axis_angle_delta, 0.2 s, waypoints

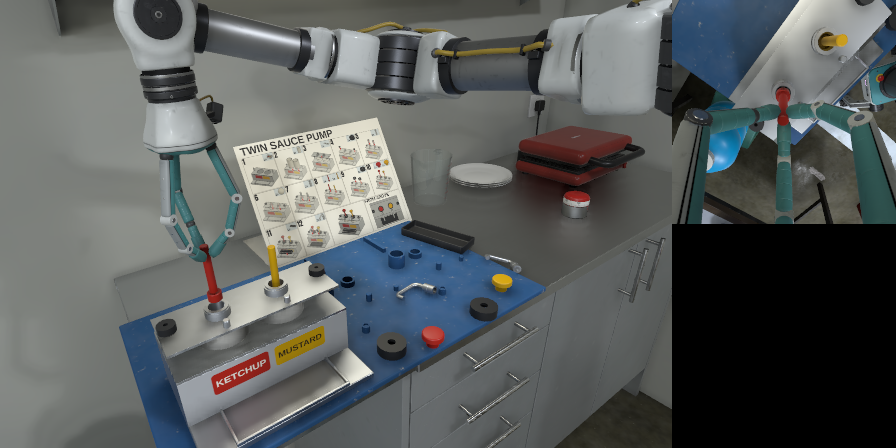R 568 -320 246, 0 0 -100, -66 75 0, 7, tips 0 -11 198, 8 5 199, -9 5 199. Base. Camera 381 203 525, 1 -90 -43, -100 2 -6

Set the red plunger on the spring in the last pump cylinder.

position: 0.0 0.1 -0.5; gripper: 0.0; thumb: 0.0 0.9 -0.3; index: -1.2 -0.7 -0.5; middle: 1.3 -0.8 -0.5
base: 0.0 0.0 0.0
